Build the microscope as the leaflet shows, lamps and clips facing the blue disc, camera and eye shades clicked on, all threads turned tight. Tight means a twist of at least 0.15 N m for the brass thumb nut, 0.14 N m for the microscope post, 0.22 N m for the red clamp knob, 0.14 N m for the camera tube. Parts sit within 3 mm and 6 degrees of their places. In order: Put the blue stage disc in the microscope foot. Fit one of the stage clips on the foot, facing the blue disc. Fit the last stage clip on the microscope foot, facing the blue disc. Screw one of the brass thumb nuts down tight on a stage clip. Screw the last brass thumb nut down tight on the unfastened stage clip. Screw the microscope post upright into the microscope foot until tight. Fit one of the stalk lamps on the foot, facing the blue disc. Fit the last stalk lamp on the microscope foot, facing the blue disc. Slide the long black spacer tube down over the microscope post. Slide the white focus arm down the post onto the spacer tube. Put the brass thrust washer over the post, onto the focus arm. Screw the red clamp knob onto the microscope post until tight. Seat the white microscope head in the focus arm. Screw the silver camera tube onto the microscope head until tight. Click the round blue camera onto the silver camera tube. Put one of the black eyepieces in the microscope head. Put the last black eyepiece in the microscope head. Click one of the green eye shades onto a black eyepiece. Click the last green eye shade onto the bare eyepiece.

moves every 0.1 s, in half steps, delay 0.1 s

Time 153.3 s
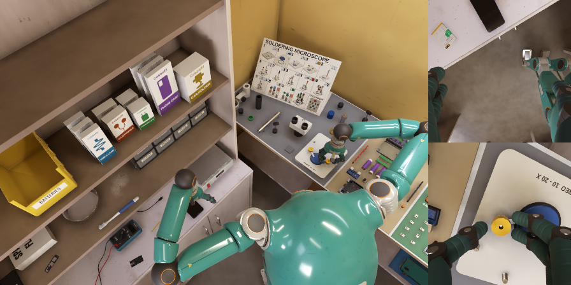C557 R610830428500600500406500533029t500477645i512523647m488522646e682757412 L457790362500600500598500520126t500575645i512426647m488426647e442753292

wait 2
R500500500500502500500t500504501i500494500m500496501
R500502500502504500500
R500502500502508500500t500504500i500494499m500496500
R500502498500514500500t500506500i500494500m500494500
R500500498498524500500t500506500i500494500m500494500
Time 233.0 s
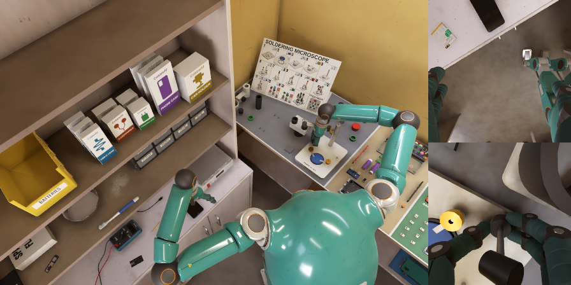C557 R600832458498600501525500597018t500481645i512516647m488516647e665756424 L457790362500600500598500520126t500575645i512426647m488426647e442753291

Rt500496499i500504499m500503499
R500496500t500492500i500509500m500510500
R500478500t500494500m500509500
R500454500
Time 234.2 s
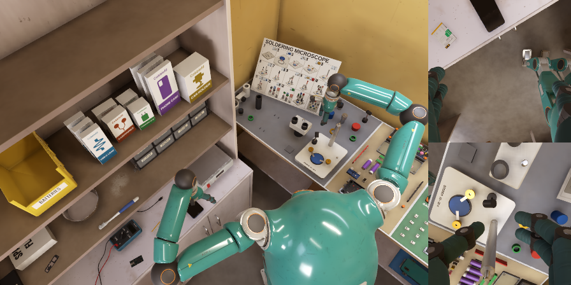C557 R604791464498600501525500597037t500473645i512526647m488527647e665741420 L457790362500600500598500520126t500575645i512426647m488426647e442753291

R562512597500502498500
R570528600e480518516
R581538589500504498500
R594540575
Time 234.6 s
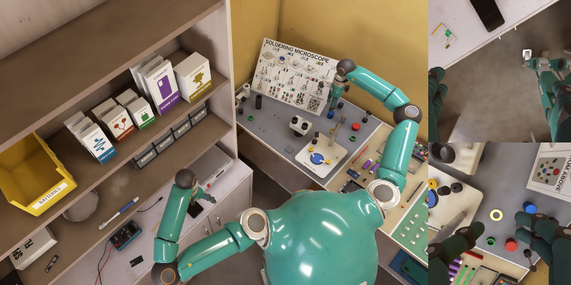C557 R618794485499600500527500596037t500473645i512526647m488527647e661744423 L457790362500600500598500520126t500575645i512426647m488426647e442753291

R607540550502504498500
R617540531
R622538509502502498500
R621536495500502498500
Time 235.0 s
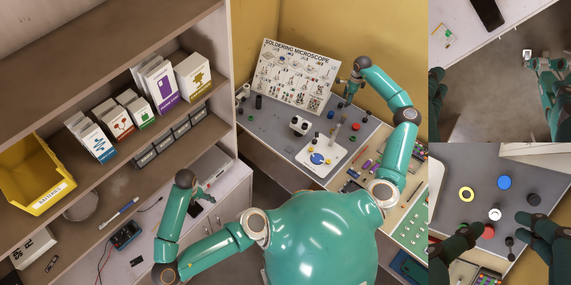C557 R642802494500600500529500596037t500473645i512526647m488527647e663749424 L457790362500600500598500520126t500575645i512426647m488426647e442753291

R616532489
R606528487500502498500
R581520491
R553514494
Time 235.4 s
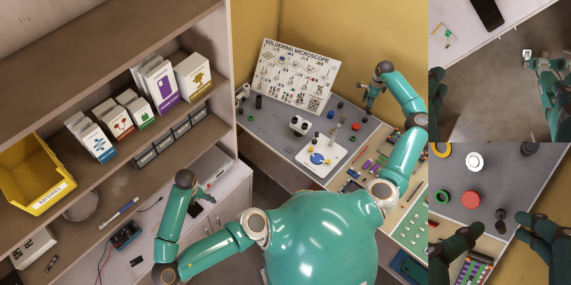C557 R666809491500600500530500595037t500473645i512526647m488527647e673753418 L457790362500600500598500520126t500575645i512426647m488426647e442753291

R526508497
hold
hold
hold
R498516498500502500500e502498496
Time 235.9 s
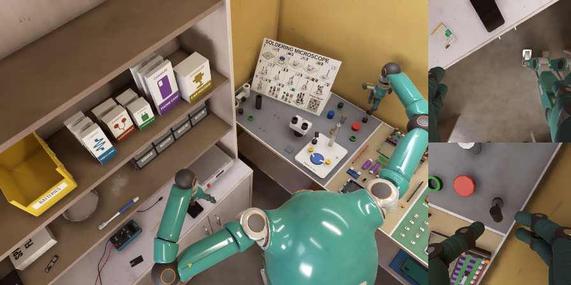C557 R671810491500600500530500595037t500473645i512526647m488527647e675754417 L457790362500600500598500520126t500575645i512426647m488426647e442753291

R498532496500504500500
R501546494502504502500
R501554494502504502500
R501558494500504500500
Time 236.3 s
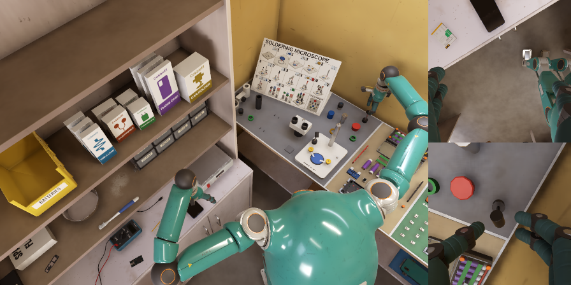C557 R671816490500600500532500595037t500473645i512526647m488527647e677755416 L457790362500600500598500520126t500575645i512426647m488426647e442753291

R498558496
R498558498
R500556500
R500546500
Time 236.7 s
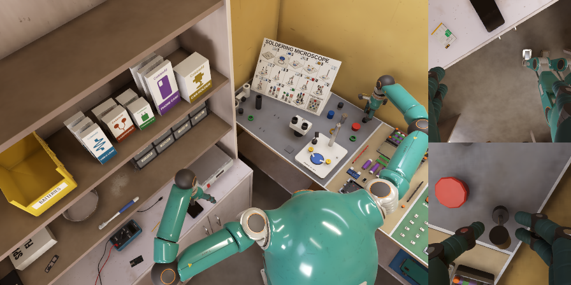C557 R671829489500600500534500594037t500473645i512526647m488527647e678760416 L457790362500600500598500520126t500575645i512426647m488426647e442753291

R500532500
R500518500
hold
hold
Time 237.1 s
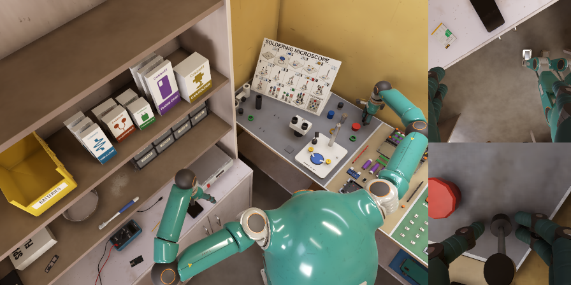C557 R671836489500600500534500594037t500473645i512526647m488527647e677763417 L457790362500600500598500520126t500575645i512426647m488426647e442753291

hold
R500498502t500504501i500495500m500495500
R498496502
R498496502t500504500i500495500m500495500
Rt500506500i500495500m500495500
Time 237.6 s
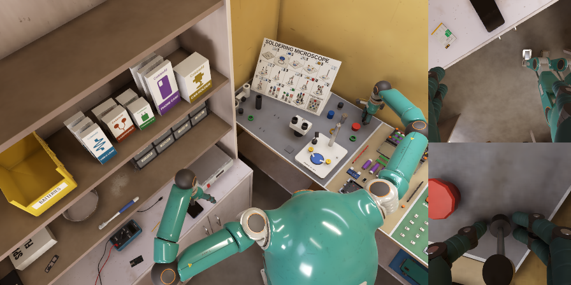C557 R670836490500600500534500594030t500476646i512523647m488523647e677763417 L457790362500600500598500520126t500575645i512426647m488426647e442753291

Rt500506500i500495500m500495500
Rt500505500i500495500m500495500
Rt500501500i500495500m500495500
R500496500t500501500i500499500m500499500
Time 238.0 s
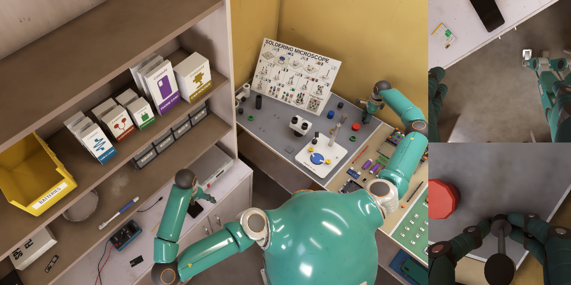C557 R670836490500600500534500594020t500481646i512518647m488518647e677763417 L457790362500600500598500520126t500575645i512426647m488426647e442753291

R500480500t500507497i500495498m500496498
R496456496500504502500t500514495i500492497m500492497
R484430480500524502500t500518492i500488495m500488495
R471412467500548500500t500516494
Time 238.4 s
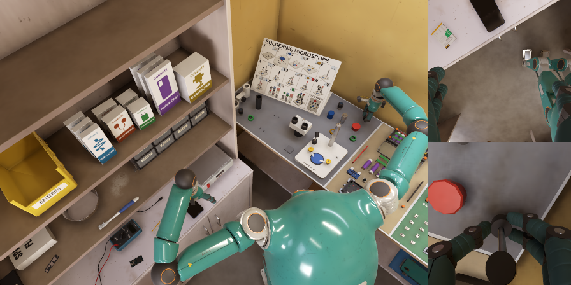C557 R670829489499600500537500593017t500483645i512517647m488517646e678761416 L457790362500600500598500520126t500575645i512426647m488426647e442753291

R461414453498564500500t500515494i500487495m500488496e526446463
R456422445498574500500
R454434443498578500500
R456440447498578502500
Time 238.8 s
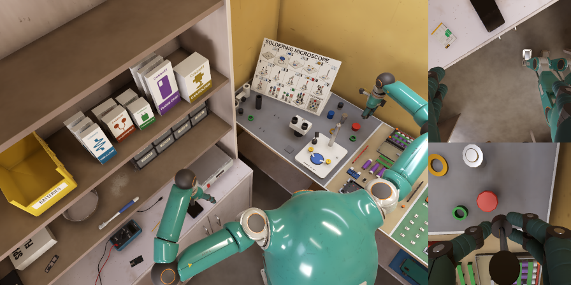C557 R661812478500600501576499564016t500484645i512516646m488517646e683751408 L457790362500600500598500520126t500575645i512426647m488426647e442753291

R457446449498578502500
R457450449498578502500
R457452449498580502500
R459452451498580502500
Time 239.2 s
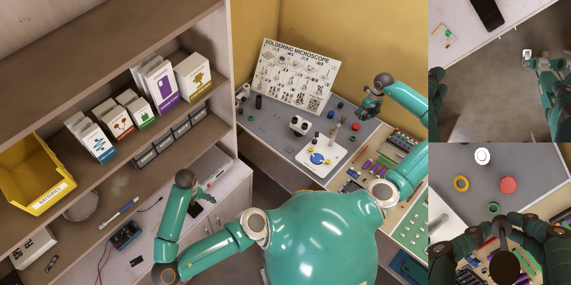C557 R652800467500600501599500512016t500484645i512516646m488517646e687746402 L457790362500600500598500520126t500575645i512426647m488426647e442753291

R459454451496578500500e502476486
R459454451496578500500e501480488
R459452451498578500500e501482488
R459454449498578500500
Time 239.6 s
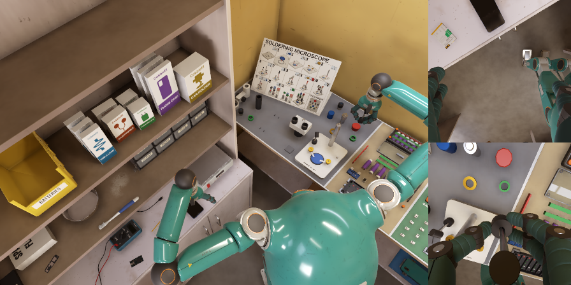C557 R643790456500600500589500455016t500484645i512516646m488517646e688741399 L457790362500600500598500520126t500575645i512426647m488426647e442752291

R458450447498580502500
R456452447498578502500
R452458444498576500500
R450468440498576500500
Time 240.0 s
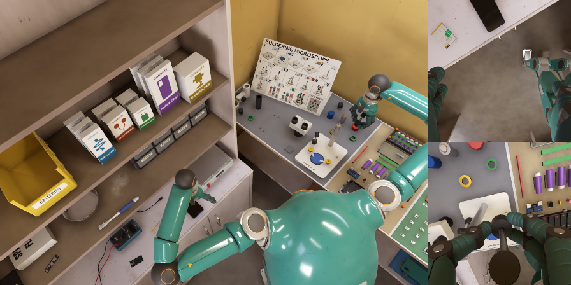C557 R633780445499600501550501413016t500484645i512516646m488517646e688738397 L457790362500600500598500520126t500575645i512426647m488426647e442753291

R454500445498570500500
R463534454498562500500
R475578469498558502500
R487608487498552502500e508516499
